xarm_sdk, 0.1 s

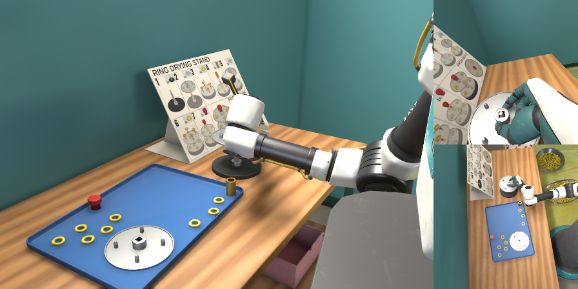R 466 -559 114, 63 -39 -67, -52 -85 1, 11, tips 15 29 124, 15 65 125, 7 45 63, -11 42 56, -22 42 51. Base. Camera 137 380 502, 36 -85 -39, -92 -39 0
arm.set_servo_cartesian([466.1, -558.6, 113.8, 179.1, -47.8, -30.9])
arm.set_gripper_position(97)
arm.move_thumb(15.1, 28.6, 123.8)
arm.move_index(15.0, 64.6, 125.2)
arm.move_middle(6.8, 44.5, 63.1)
arm.move_ring(-10.5, 42.5, 55.9)
arm.move_little(-22.2, 42.0, 50.8)
base.move(0.0, 0.0, 0.0)

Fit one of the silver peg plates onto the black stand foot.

arm.set_servo_cartesian([466.5, -558.2, 107.9, 179.0, -47.8, -31.3])
arm.set_gripper_position(0)
arm.move_thumb(19.2, 60.3, 110.2)
arm.move_index(20.8, 33.1, 111.1)
arm.move_middle(6.8, 44.1, 63.3)
arm.move_ring(-10.8, 42.7, 55.6)
arm.move_little(-21.8, 42.0, 50.7)
base.move(0.1, -0.1, 0.0)
